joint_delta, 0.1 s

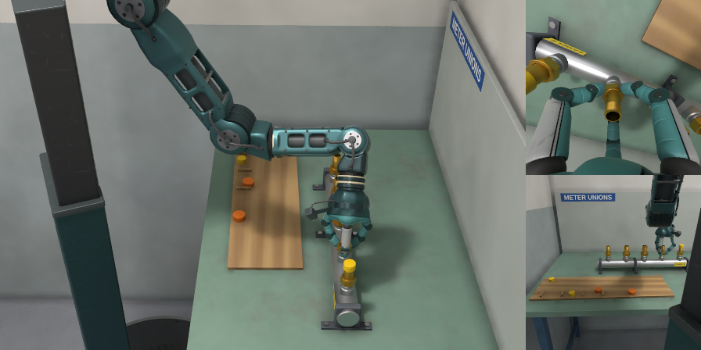R joints 33 27 71 -40 -94 -98, 422 -306 926, 0 0 -100, 49 87 0, 27, tips 0 -23 151, 19 11 152, -18 10 152. Torso joints 811. Base. Camera -158 -1288 1960, 29 75 -60, 93 -36 0

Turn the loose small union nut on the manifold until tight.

R512449583552621291502t500499500i501500500m499500500 B500500500
